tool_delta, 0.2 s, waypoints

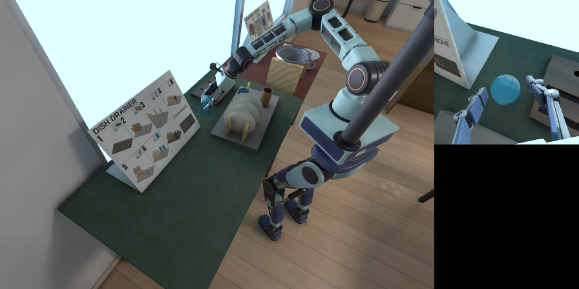R -21 725 886, -56 83 -7, -14 -1 99, 84. Base. Camera 796, 3 77 64, 100 -4 0

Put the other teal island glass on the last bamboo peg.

R499500502500500500500
